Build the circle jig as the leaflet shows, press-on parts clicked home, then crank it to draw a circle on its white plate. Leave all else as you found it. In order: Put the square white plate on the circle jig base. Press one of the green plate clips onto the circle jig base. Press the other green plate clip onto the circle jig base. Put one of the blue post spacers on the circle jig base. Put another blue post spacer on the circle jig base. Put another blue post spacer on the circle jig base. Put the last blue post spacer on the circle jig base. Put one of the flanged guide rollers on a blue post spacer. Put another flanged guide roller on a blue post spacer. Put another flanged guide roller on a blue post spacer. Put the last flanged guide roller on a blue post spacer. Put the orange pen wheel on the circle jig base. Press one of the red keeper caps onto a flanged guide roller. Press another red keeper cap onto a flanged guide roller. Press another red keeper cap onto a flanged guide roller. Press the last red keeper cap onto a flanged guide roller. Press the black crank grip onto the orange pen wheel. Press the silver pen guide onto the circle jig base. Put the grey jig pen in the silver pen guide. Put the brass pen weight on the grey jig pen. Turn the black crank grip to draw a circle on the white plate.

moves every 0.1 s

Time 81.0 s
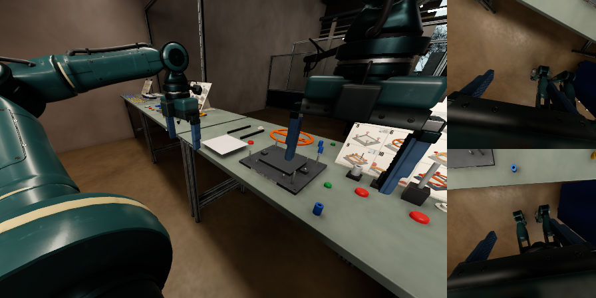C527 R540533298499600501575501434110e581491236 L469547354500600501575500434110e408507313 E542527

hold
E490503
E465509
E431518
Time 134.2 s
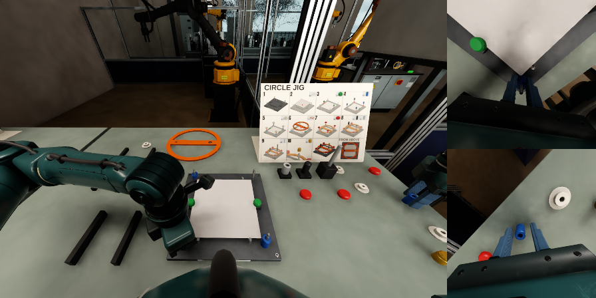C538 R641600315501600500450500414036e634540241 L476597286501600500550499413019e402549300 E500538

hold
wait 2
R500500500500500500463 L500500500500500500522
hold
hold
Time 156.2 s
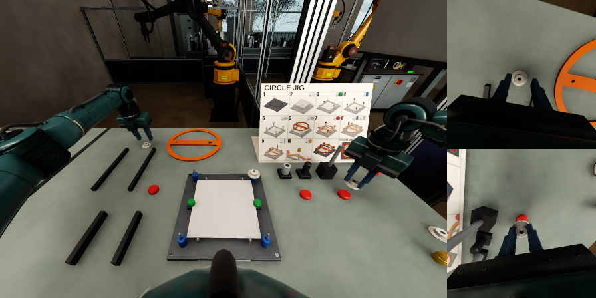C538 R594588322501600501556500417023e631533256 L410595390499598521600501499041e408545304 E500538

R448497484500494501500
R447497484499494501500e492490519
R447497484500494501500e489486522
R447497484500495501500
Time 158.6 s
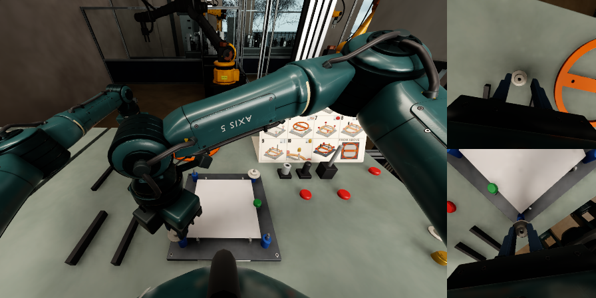C538 R475581286498600500587502450023e547511305 L410595390499598521600501499041e408545304 E500538

hold
hold
R500506501 L498508500
R500511502 L497516500500499500500
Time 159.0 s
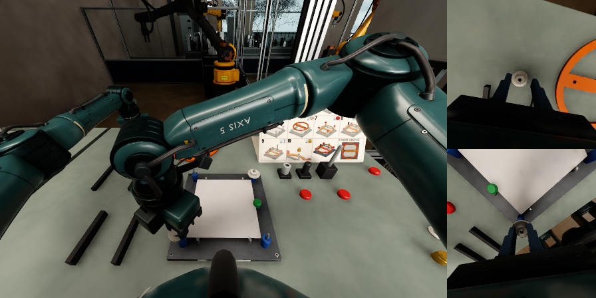C538 R475582287498600500587501450023e547512305 L409597390499598521600501499041e408546304 E500538

R499512502 L498518501
R499511501 L500514501
R500510500 L500508500
R501511499
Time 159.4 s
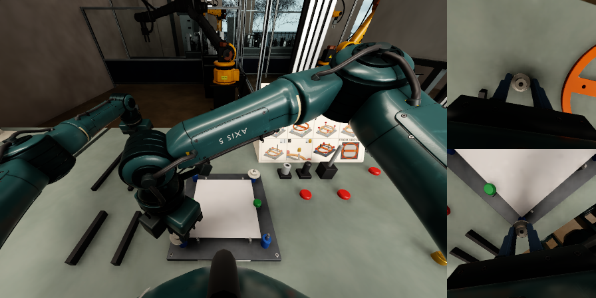C538 R475587287499600500587501450023e546514306 L409603390499598521600501500041e409548304 E500538

R500511500 L500500500
R499510499500500500500
R500506499
hold
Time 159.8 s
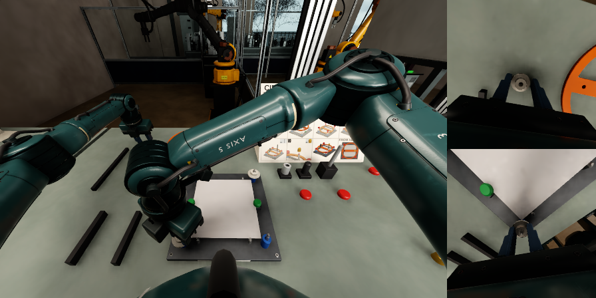C538 R475591287499600500587501450023e545516306 L409603390499598521600501500041e409548304 E500538

hold
R499501499500500500518 L500499500500500500460
hold
R500501500 L500500500
hold
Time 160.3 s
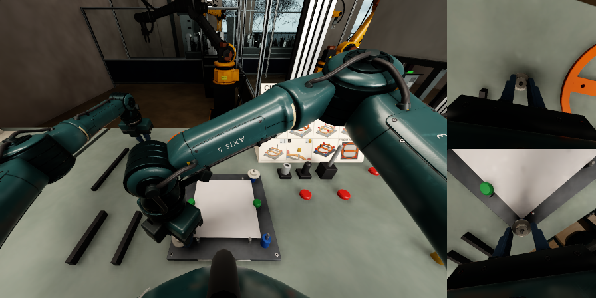C538 R475591287499600500587501450041e545516307 L409602390499598521600501500024e409548304 E500538

hold
hold
R500497500 L500500500
R500487501 L500490500
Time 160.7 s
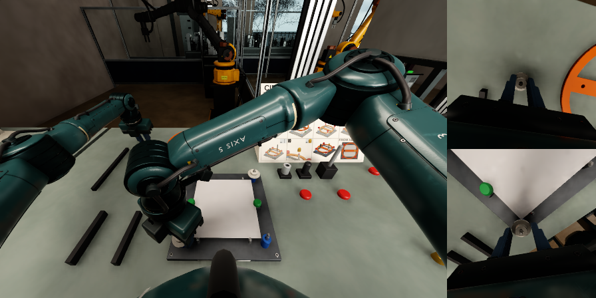C538 R475590287499600500587501450041e545516306 L409602390499598521600501500023e409548304 E500538

R502478502 L500478498
R514481504500499500500 L504477487500499500500
R527490507 L508483476500497500500
R536496510500498500500 L510488467500496500500
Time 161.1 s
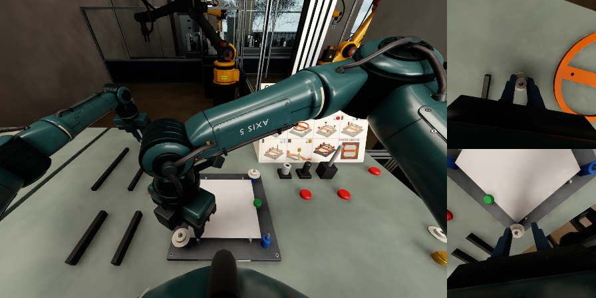C538 R483583289498600500587502451041e553513306 L412593383498598522600501502023e401546299 E500538

R543501513500497500500e546499498 L513489458500495499500e463500473
R549504514500497499500 L515491451499495499500e465499471
R551505514500497499500 L516492449499495500500e471498473
R551506515500497500500 L516493449499494500500
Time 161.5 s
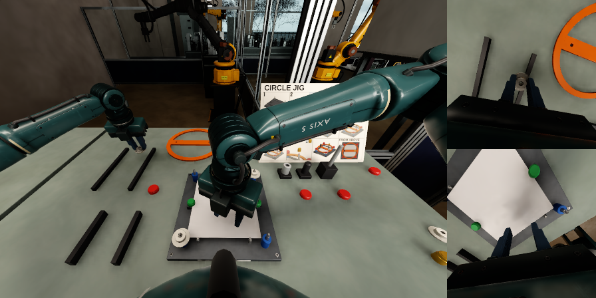C538 R504585296498600501589502455041e575513304 L419588363497598522599501510023e386546287 E500538

R550506514500497500500 L516493450499494499500
R550505514500497499500 L515492450499494499500
R550505515500497499500 L515492450499495500500
R550505515500497499500e546510472 L516492451499495500500
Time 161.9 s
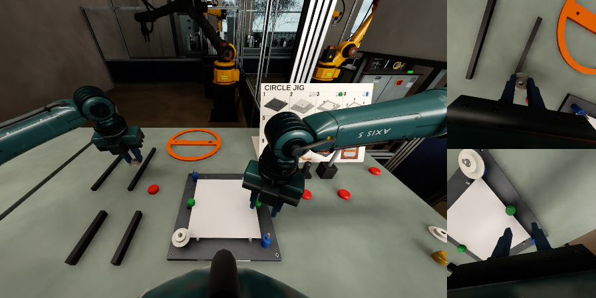C538 R527587302498600501591502460041e598519296 L426585341496598522598500518023e378546277 E500538

R551505514500497499500e542510469 L516492452499494499500
R550505515500497499500e539512467 L513493456499495499500
R550505515500497499500e535513466 L510495466499496500500
R551505515500497499500e532513464 L507497479
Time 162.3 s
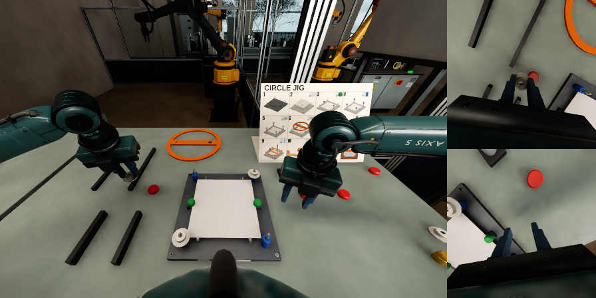C538 R549590309499600500593501464041e616525281 L431582324495598521597500525023e374544271 E500538

R551505515500497499500 L503498491499499500500
R550505515500497499500 L501500497
R550505515500497499500
R551505515500497499500
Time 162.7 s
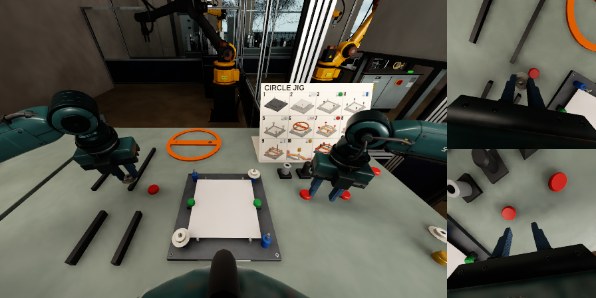C538 R572592315500600500595500468041e627531266 L431582323495598520597500526023e374544271 E500538

R550505515500497499500
R550505515500497499500
R549505515501497499500
R544504513501497500500
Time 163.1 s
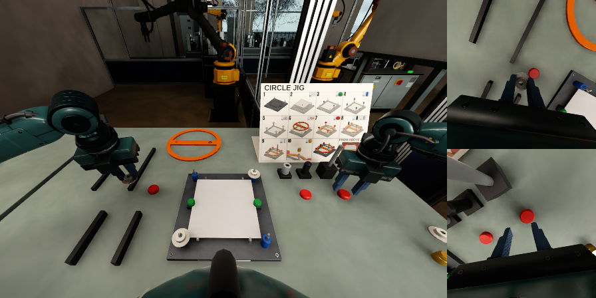C538 R594594321500600500596500473041e631535257 L431582323495598520597500526023e374544271 E500538

R534503510500498500500
R522502507500499499500e501498496
R509501503
hold
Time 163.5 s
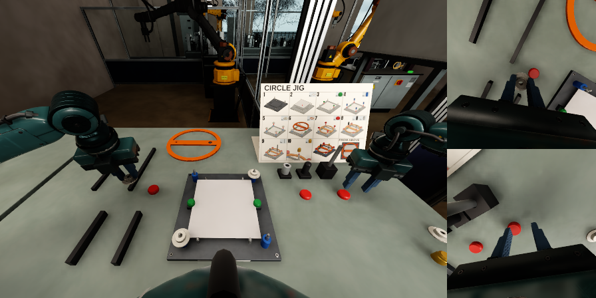C538 R602595323500600500597500474041e631535255 L431582323495598520597500526023e374544271 E500538

hold
hold
R500500500
B500497492
B501491477
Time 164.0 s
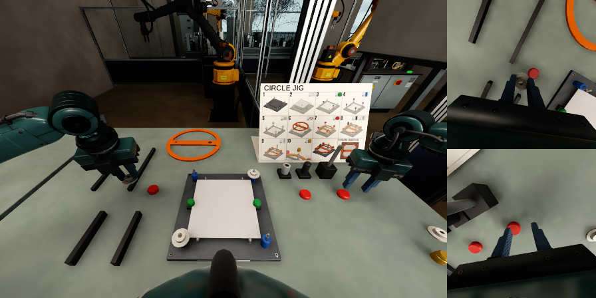C538 R602595323501600500597499474041e632535255 L432582323495598520597500526023e374544271 E500538

B501484459
B501478446
B501475440
B501477443
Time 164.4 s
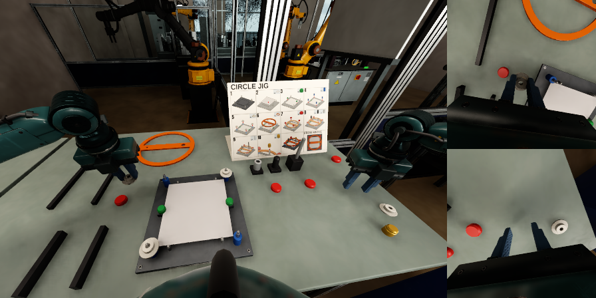C538 R602595323501600500597499474041e631535255 L431582323495598520597500525023e374544271 E500538

B500480451
B500486465
B500494484
hold
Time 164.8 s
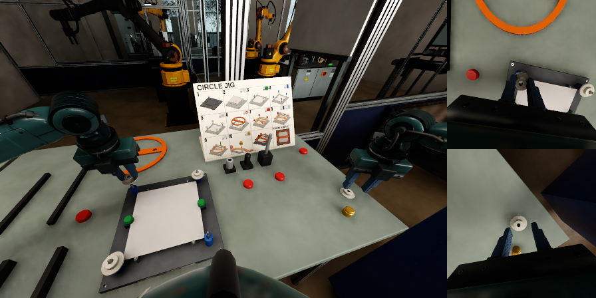C538 R601595323500600501597500474041e631536255 L431582323494598520597500526023e373544271 E500538

hold
hold
hold
hold
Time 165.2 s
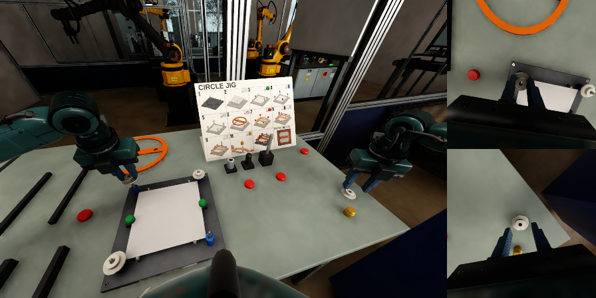C538 R602595323501600500597500474041e631535255 L431582323495598520597500526023e374544271 E500538

hold
R500508501 L499505500
R500516502 L498510500
R500517502 L499511500
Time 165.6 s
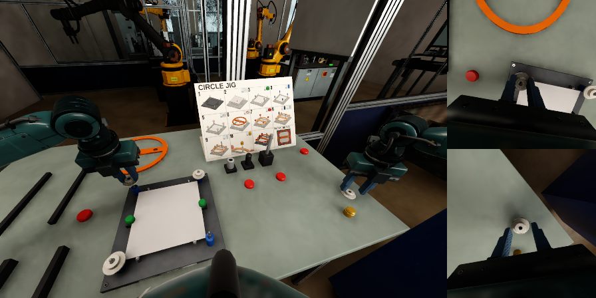C538 R602599324501600500597499474041e631536255 L431585323495598520597500525023e374545270 E500538

R500514501 L499510500
R500508500 L500511500
L500511500
L500511500
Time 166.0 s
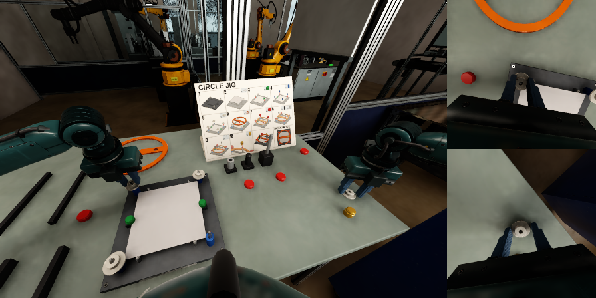C538 R602602324501600501597499474041e631537256 L431589323495598520597500526023e373546269 E500538

L500511499500500500500
hold
L500502499
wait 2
L500500500500500500500
hold
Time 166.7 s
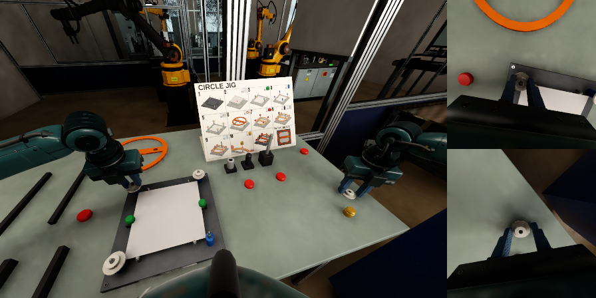C538 R602602324501600501597500474041e631537256 L431591323495598521597500526023e373547269 E500538

hold
hold
R500501500500500500460 L500500500500500500528
hold
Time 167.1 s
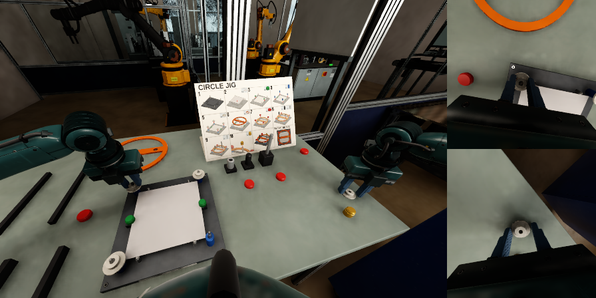C538 R602602324500600501597500474041e631537256 L431591323495598521597500526028e373547269 E500538

hold
hold
hold
hold
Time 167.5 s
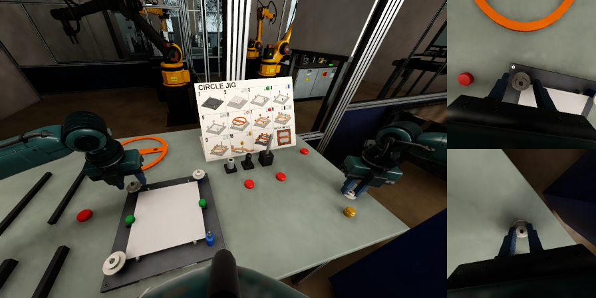C538 R602602324500600501597500474023e631537256 L431591323495598521597500526051e373547269 E500538

R500496500 L500496500
R500485500 L500485500499500501500
R493476498 L497479505499505501500
R477478493 L491485519498517501500
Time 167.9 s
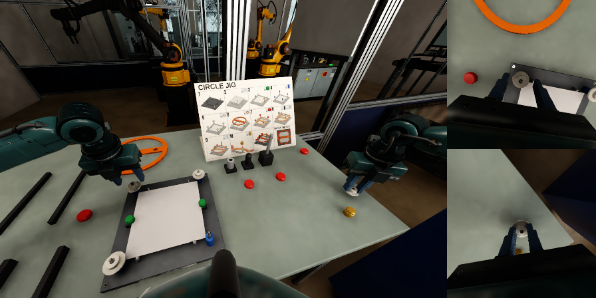C538 R600596323500600501597500474023e631536255 L430586324494598520597501523051e373546270 E500538

R462483488 L486495531496527502500
R455490485 L484503537496531502500
R452493484 L483506538496532503500
R451495483e492490519 L482508538496533503500
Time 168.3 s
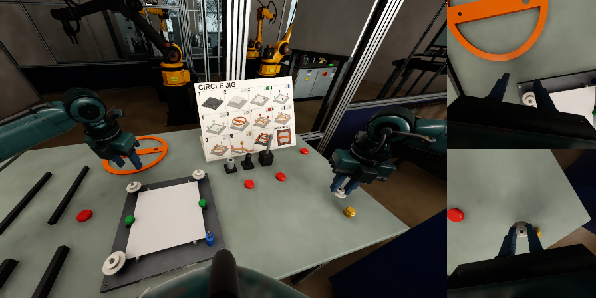C538 R582591317501600501597499474023e630534260 L423585339500599516598504479051e376546274 E500538

R451495484e490487522 L483508538496533503500
R451495484 L482508538496533503500
R452495484 L482507538496532503500
R451495483 L482507538496533502500
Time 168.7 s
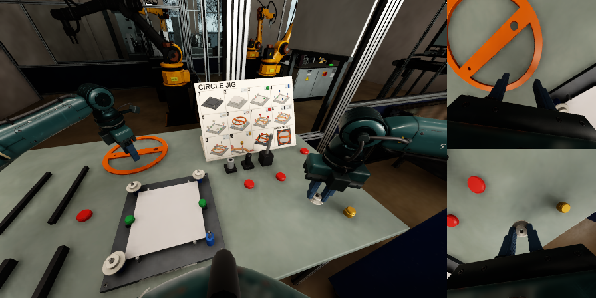C538 R560588310501600501597499474023e624528271 L415589355502600508575504434051e383547284 E500538

R451495484 L482508538497533502500e525495527
R451495484 L482507537497532503500e530492529
R451494484 L484506534497529503500
R452494484e463484532 L488505526498522503500
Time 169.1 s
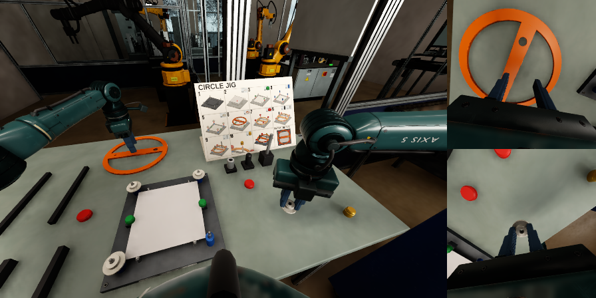C538 R539586303501600501597499474023e611522286 L408592371502600501537500407051e396544296 E500538

R451495484e459484531 L491503517499514502500
R451495484500500501500e455485528 L495501508500507501500
R451494484
R452494484
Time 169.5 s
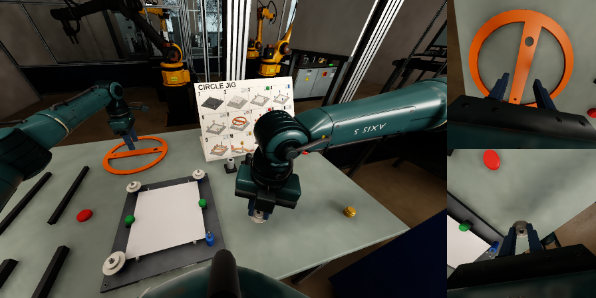C538 R517584296500600501597500474023e591516299 L405593375500600500524500403051e402543301 E500538

R452495484
R453495484
R457495486e454491508
R468496490
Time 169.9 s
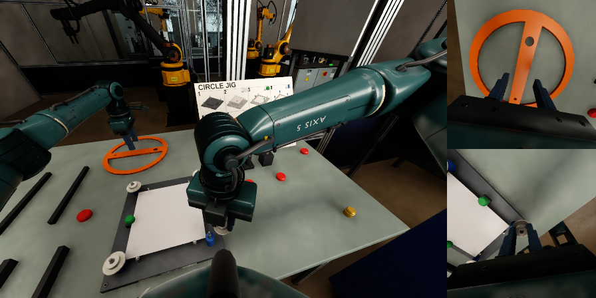C538 R497581289500600500597500474023e568512305 L405593375500600500524500403051e402543300 E500538

R480498493
R491499497
hold
hold
